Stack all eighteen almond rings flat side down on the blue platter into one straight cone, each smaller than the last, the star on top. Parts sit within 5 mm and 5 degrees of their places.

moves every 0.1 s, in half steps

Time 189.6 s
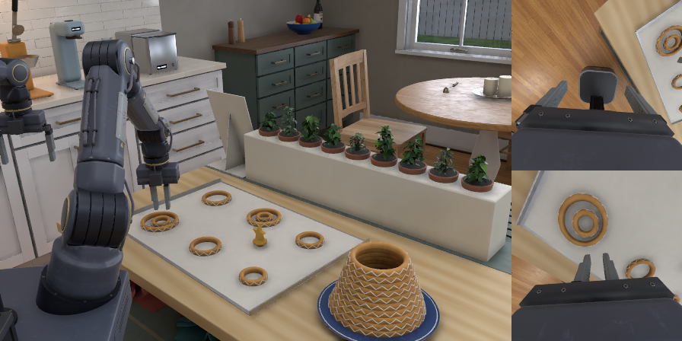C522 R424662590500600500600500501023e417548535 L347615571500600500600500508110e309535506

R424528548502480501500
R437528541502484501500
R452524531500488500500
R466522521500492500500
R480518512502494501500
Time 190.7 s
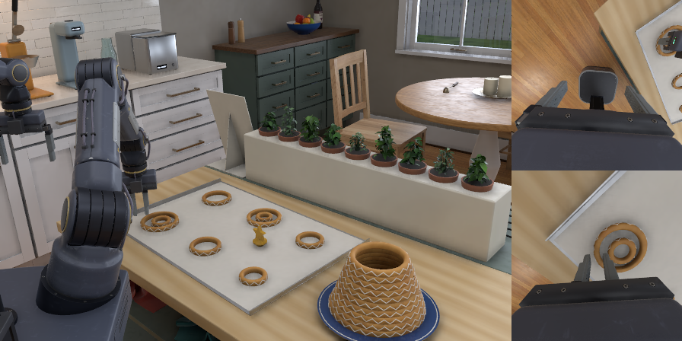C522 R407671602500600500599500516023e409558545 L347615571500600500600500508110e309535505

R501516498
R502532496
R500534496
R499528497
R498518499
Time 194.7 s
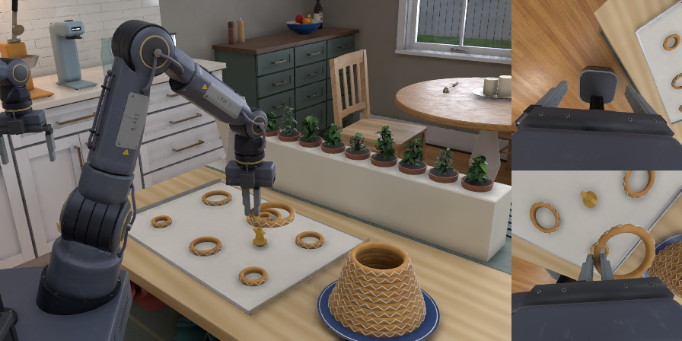C522 R494642535500600500598500479012e445534497 L347615571500600500600500508110e309535506

R586482432500512500500
R583484433500512500500
R586484432498510499500
R586484432499510497500
R586486432501512498500
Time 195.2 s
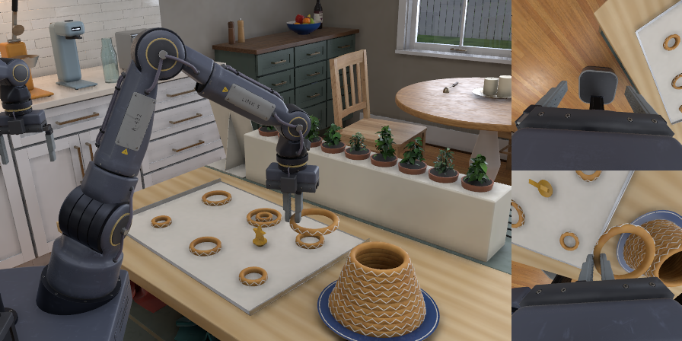C522 R517638517500600500595500469012e451538501 L347615571500600500600500508110e309535506

R584488432500512500500
R583490433500510500500e548540533
R582494435501510498500
R575496440499510497500
R564500448499508497500
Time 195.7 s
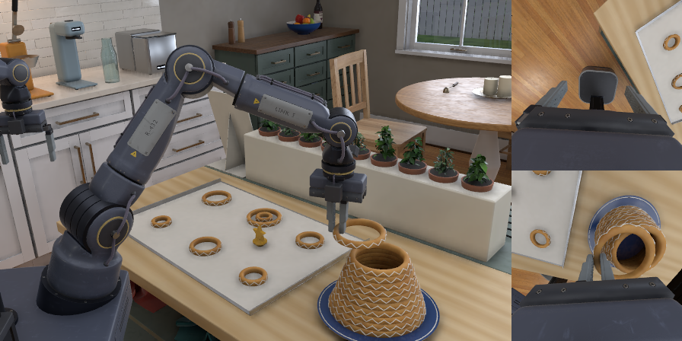C522 R539637501500600500591500460012e465549507 L347615571500600500600500508110e309535506

R551504459501506498500
R537506470500506500500
R522508480
R508506489
R501504494
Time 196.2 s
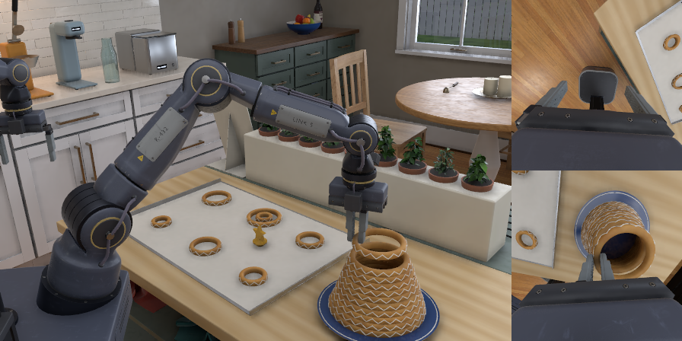C522 R547639495500600500590500457012e473556507 L347615571500600500600500508110e309535506

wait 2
R498498499
hold
R498500499
R498508499
R496518498
R496520498
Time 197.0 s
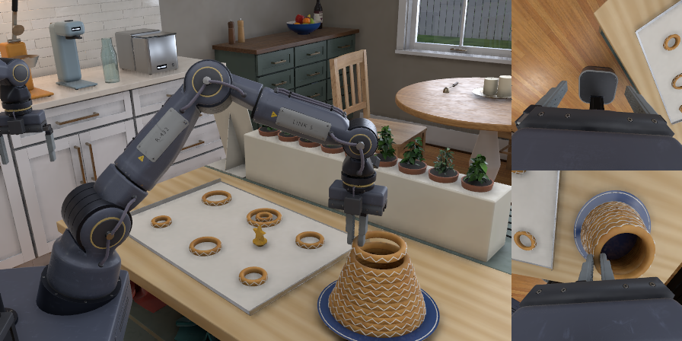C522 R547642495500600500590500457012e474557508 L347615571500600500600500508110e309535506

R499516497
R499510497
R498506499501500498510
hold
hold
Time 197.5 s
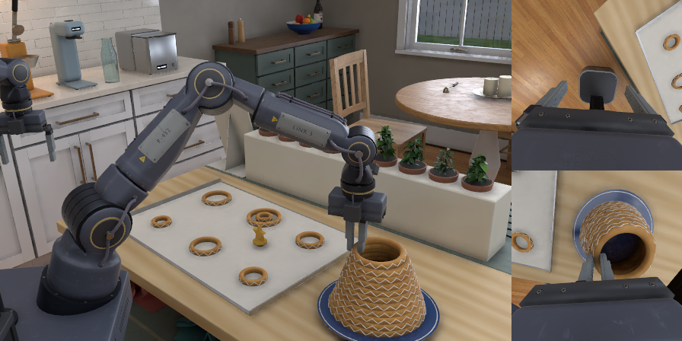C522 R547645495500600500590500457012e475557508 L347615571500600500600500508110e309535506

hold
R497498496
hold
hold
hold
R498482499
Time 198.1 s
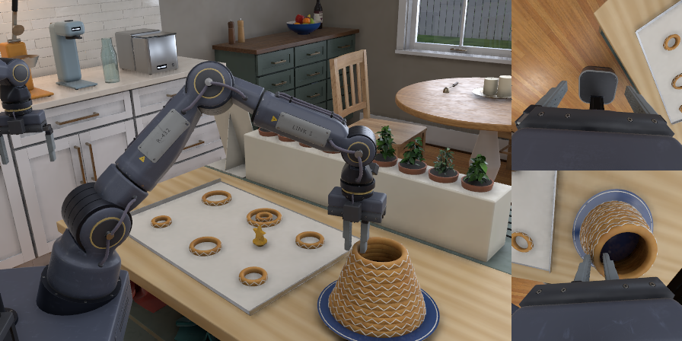C522 R546644495500600500590500457022e474557508 L347615571500600500600500508110e309535506

R496466503
R490460519500504500500
R480466542500506500495
R470482568500508500500
R463498582500510500500
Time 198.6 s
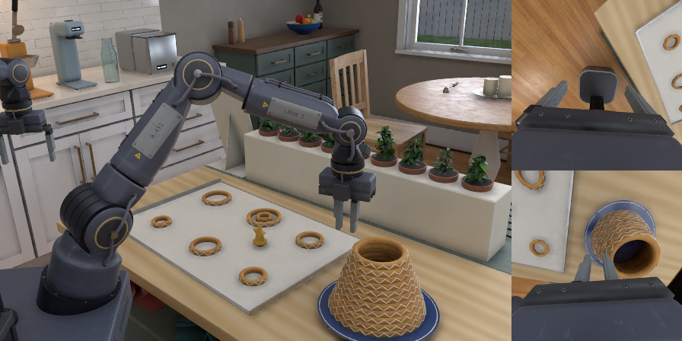C522 R542637507500600500588500452017e469552509 L347615571500600500600500508110e309535506

R459508589500512500500e470492536
R458512591500512500500
R459516594500512500500
R460520592502512501500
R461520590502512501500
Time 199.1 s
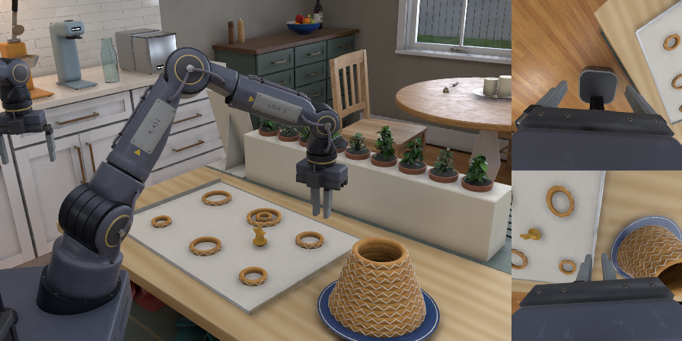C522 R531642532500600500582500442017e461551518 L347615571500600500600500508110e309535506

R459522589500512500500
R460524588500510500500
R462526588502510501500e480524546
R462528588502512501500
R459530589500512500500
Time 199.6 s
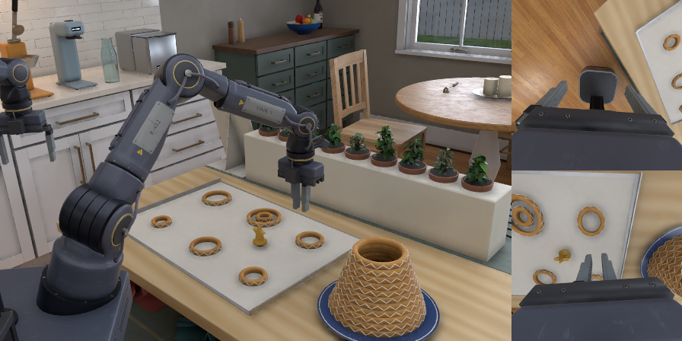C522 R521650557500600500575500434017e456556530 L347615571500600500600500508110e309535506

R460532588500512500500
R460534588500512500500
R463534587501510498500
R461538586503510499500
R465540579502510501500
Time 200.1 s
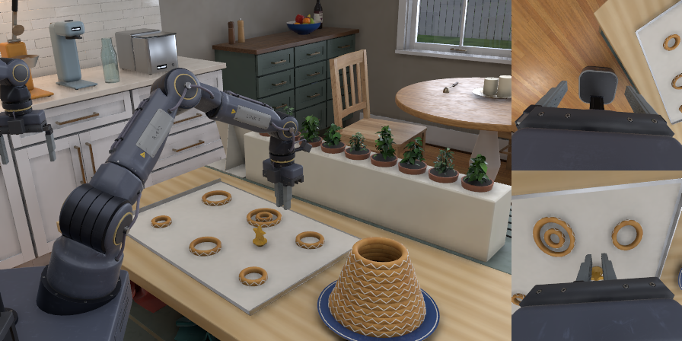C522 R511660581500600500568500426017e451566542 L347615571500600500600500508110e309535505

R470538570500508500500
R474538557501508498500
R478536545503506499500e488542530
R485528528e492534523
R492520514500502500500e502522510
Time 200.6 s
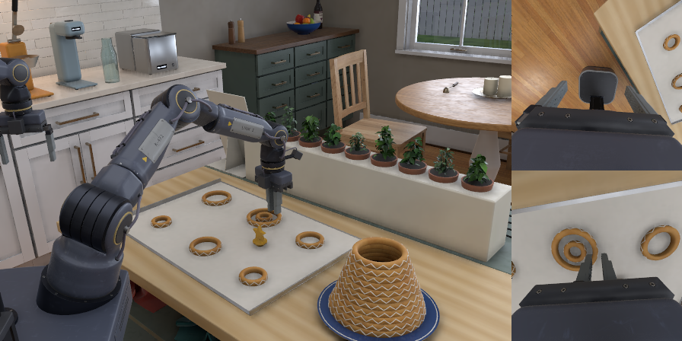C522 R506670594500600500564500423017e449578550 L347615571500600500600500508110e309534505

R498512504e504514505
R498504499
R498500499
hold
hold
hold
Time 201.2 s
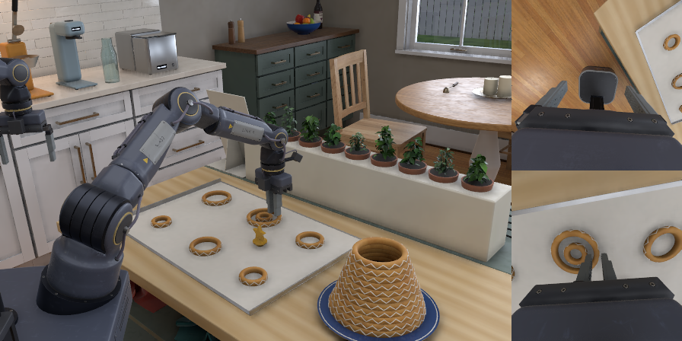C522 R506671594500600500563500423017e449579551 L347615571500600500600500508110e309535505

R496514498
R496528498
R497532496
R499526497
R499520497
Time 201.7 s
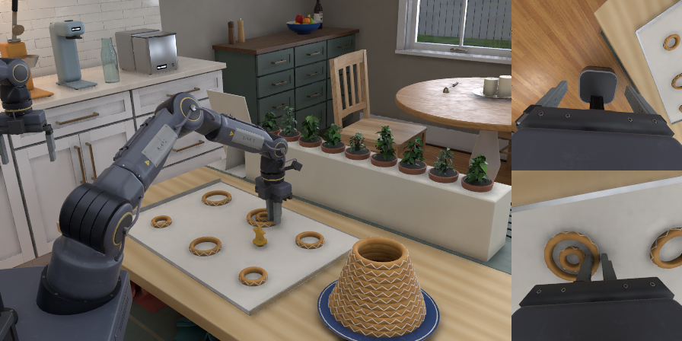C522 R506678594500600500563500423017e450583552 L347615571500600500600500508110e309535505

R498510499
R498504499
hold
hold
R499496497500500500483
hold
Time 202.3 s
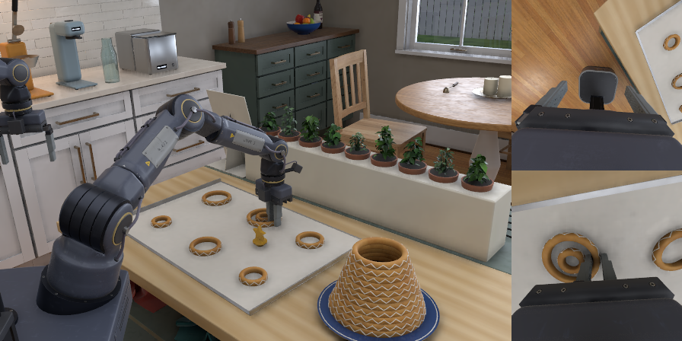C522 R506680594500600500563500423017e450584552 L347615571500600500600500508110e309535505

hold
R498498499
hold
hold
R496480498
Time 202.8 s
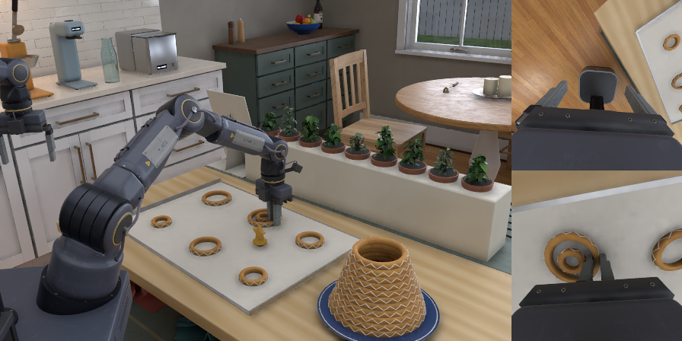C522 R506679594500600499563500423012e450584552 L347615571500600500600500508110e309535505

R498462495
R504444484
R515436467502502501500
R525434445502506501500
R533436425500506500500
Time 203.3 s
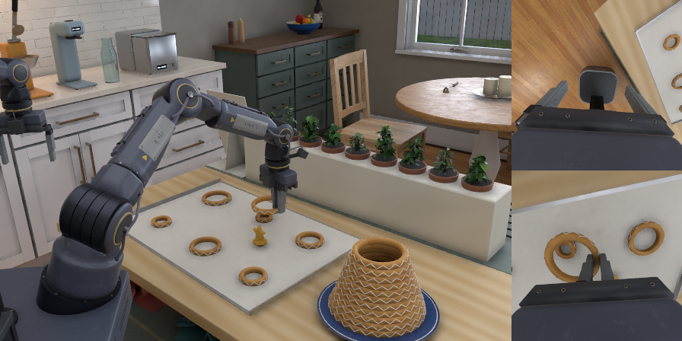C522 R510664585500600501561501421012e450573547 L347615571500600500600500508110e309535505

R539442414498506499500e510452464
R543448407498508499500e513460464
R545452404500510500500e516464461
R545456404500508500500
R546460405500508500500
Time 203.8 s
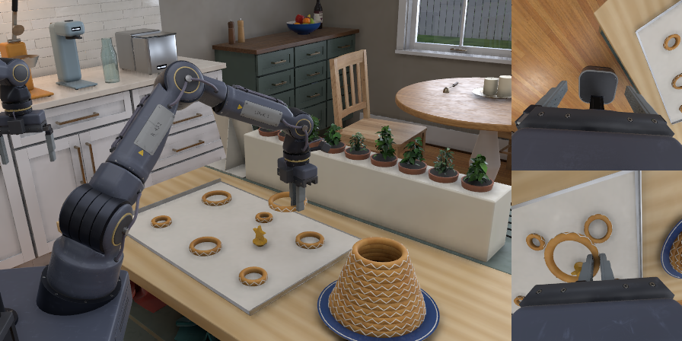C522 R522651560500600500555500417012e454561536 L347615571500600500600500508110e309535505

R546462402500508500500
R545464404500508500500
R546466402500508500500
R546468402500508500500
R546470402500508500500e527498471
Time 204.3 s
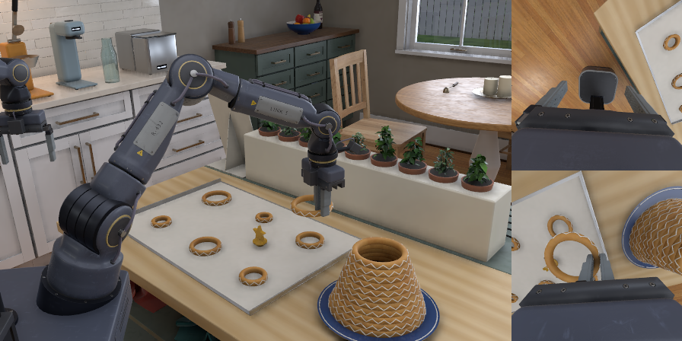C522 R535643534500600501549501413012e462556524 L347615571500600500600500508110e309535506

R546472402500510500500
R546472400498510499500
R546474400498508499500
R547476398500508500500
R547478398500508500500
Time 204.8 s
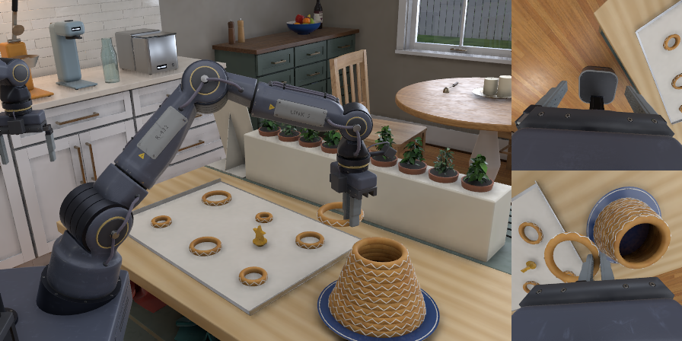C522 R548636507500600500541500409012e471558515 L347615571500600500600500508110e309535506

R547480398501510498500
R544486405501508498500
R541490411500508500500
R535496421500508500500
R528500435
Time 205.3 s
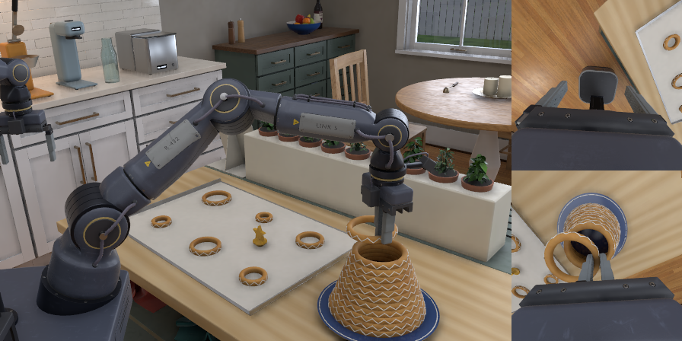C522 R559634484500600500534500406012e483566504 L347615571500600500600500508110e309535506

R519506456501502498500
R511510472
R506508485500502500500e510518498
R500504496
hold
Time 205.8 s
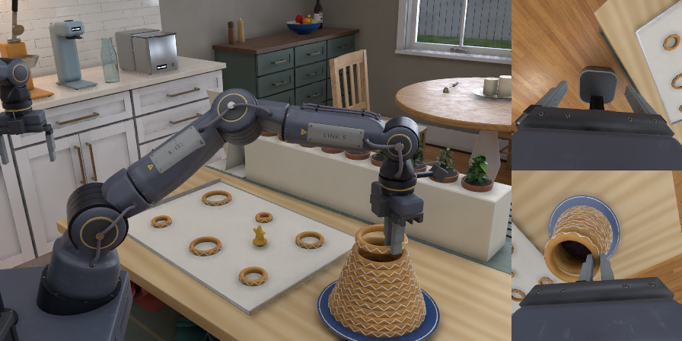C522 R562636479500600500533500406012e487570501 L347615571500600500600500508110e309535506

hold
hold
R499508497
R499518497
R497522496
R496516498
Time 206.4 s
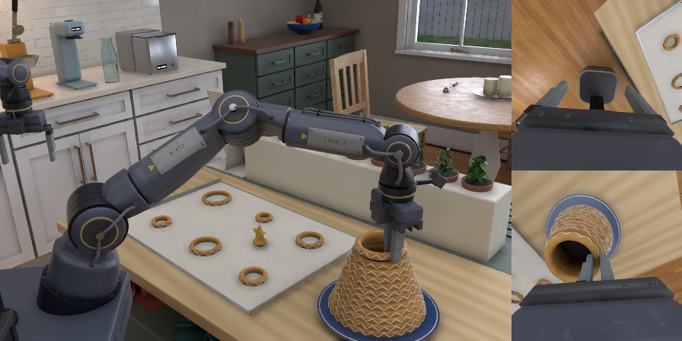C522 R562640478500600500533500406012e487571501 L347615571500600500600500507110e309535506

R498510499
R498506499500500500510
hold
hold
hold
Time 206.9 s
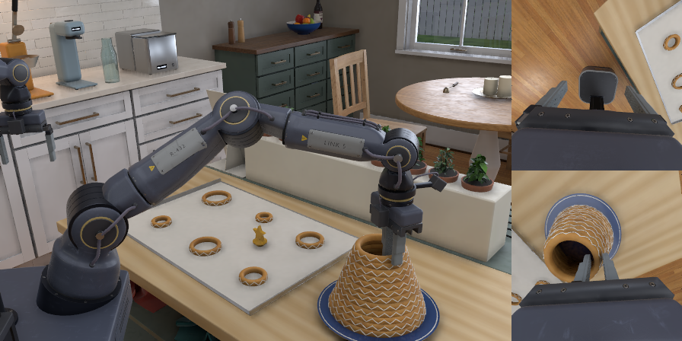C522 R562642479500600500533500406022e488572501 L347615571500600500600500508110e309535506

hold
hold
R499482497
R496466500
R483458518501498498500
R470462543502494496540
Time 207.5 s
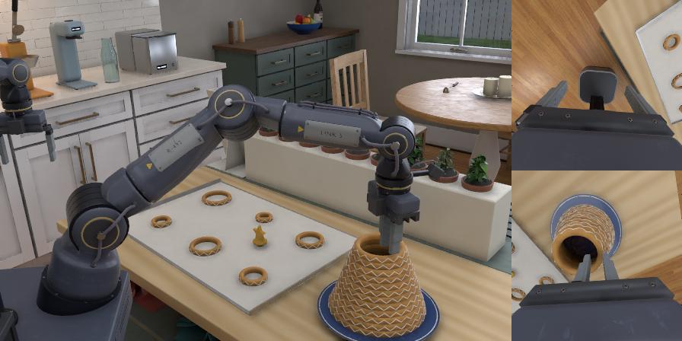C522 R560635482500600501534500406022e486569502 L347615571500600500600500508110e309535506

R454474569502492496540
R446486584501490498540
R439494592504488497540
R440500591504488497540e439456533
R439504592504488497540
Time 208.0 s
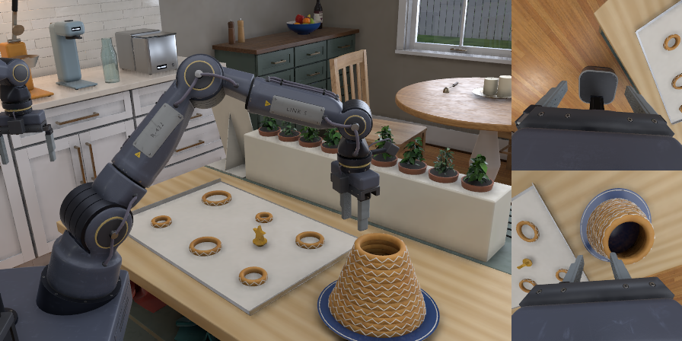C522 R545633506503600503544501410056e470554511 L347615571500600500600500508110e309535506

R438506594502488496540
R440508591502490496540
R440510591504488497532
R440512591503488499500
R439512592503488499500
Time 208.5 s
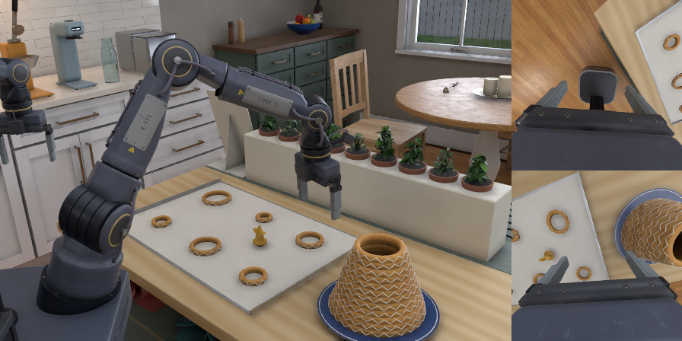C522 R529636531506600505553502415110e456546515 L347615571500600500600500508110e309535506

R439512592504488497500e461492522
R439514592505488496500
R439516592504490497500
R440516591502490496500
R441516589502488496500
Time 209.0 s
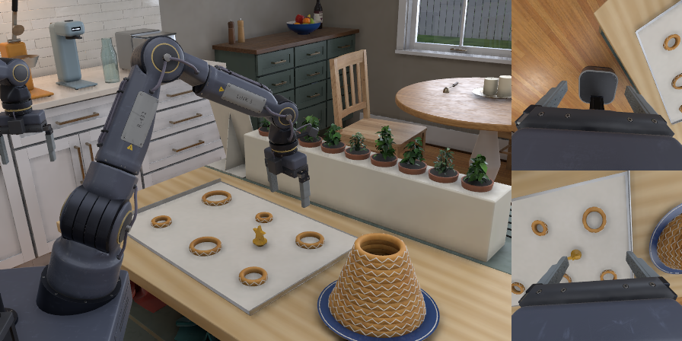C522 R513641557508599509562502422110e447545522 L347615571500600500600500508110e309535506

R439518590504488497500
R440518591504488497500
R438518594504488497500
R440518591504490497500
R441520589504490497500e467526546
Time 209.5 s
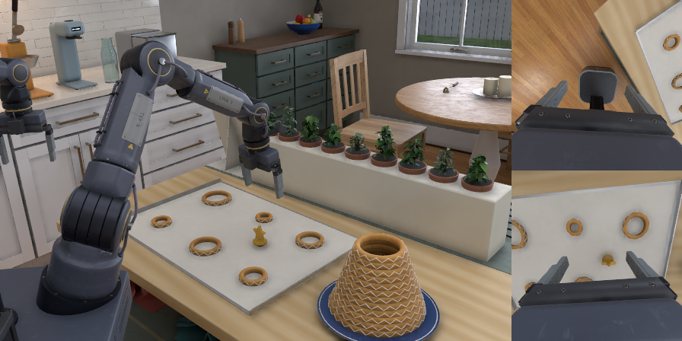C522 R497647582509599512570502429110e439549531 L347615571500600500600500508110e309535506

R441522589504488497500
R440522591505488496500
R441522589505488496500
R440524591504488497500
R440526591504488497500
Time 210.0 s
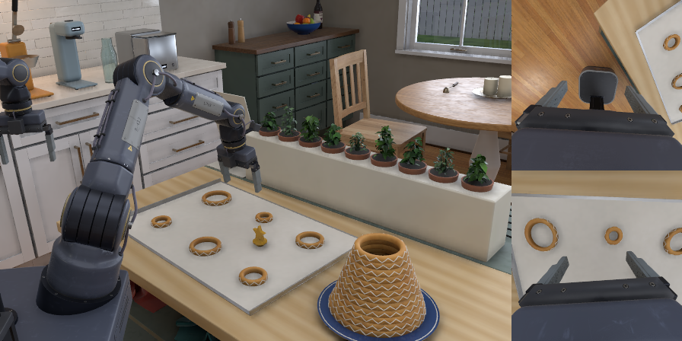C522 R482654607511598516578502437110e431558544 L347615571500600500600500508110e309535505

R440528591504488497500
R441528589504490497500
R446530584503490495500
R447532583505490496500
R448534576504490497500
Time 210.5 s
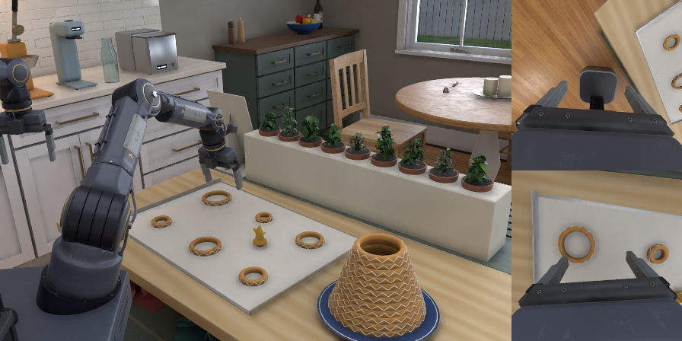C522 R467663632512597519583500445110e425574555 L347615571500600500600500508110e309535505

R461530561503492499500
R467530548503494499500
R479526532503496499500
R486520518
R494512508501498498500
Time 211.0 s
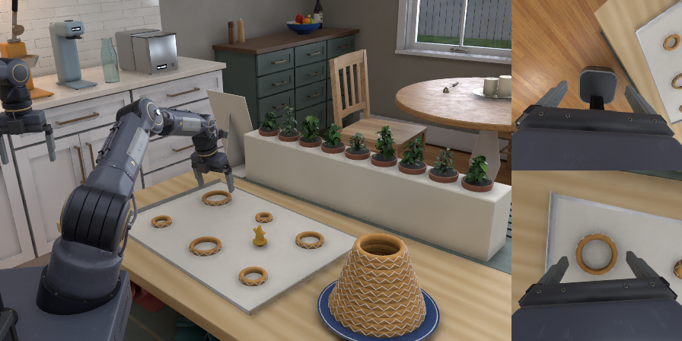C522 R460670642512597520586500448110e425587561 L347615571500600500600500508110e309535505

R497504501
hold
R501498498
hold
hold
